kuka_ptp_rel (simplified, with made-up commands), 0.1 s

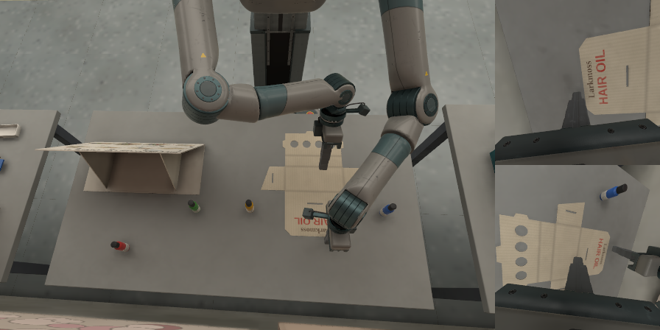R joints 78 -5 -108 102 -130 86 24, 517 142 959, 44 0 -90, 90 1 44, 0. L joints 53 18 -55 68 -136 88 -52, 736 163 884, 13 1 -99, -99 -2 -13, 0. Torso joints 864. Base. Camera 879 -19 1858, -37 -8 -93, -5 100 -6

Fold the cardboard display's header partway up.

R: PTP_REL {A1 -1.27, A2 -0.42, A3 -0.80, A4 -2.65, A5 -0.62, A6 -1.92, A7 -1.49}
